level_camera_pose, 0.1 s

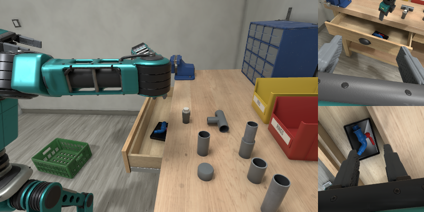R -18 326 685, 29 95 11, 87 -21 -44, 43. L -501 85 678, 91 37 18, 15 12 -98, 94. Camera 536, -3 48 87, 100 6 0
R495582421529595511587479456043 L375521419591537518515512402094

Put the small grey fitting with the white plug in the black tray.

R499578414533593515580481443043
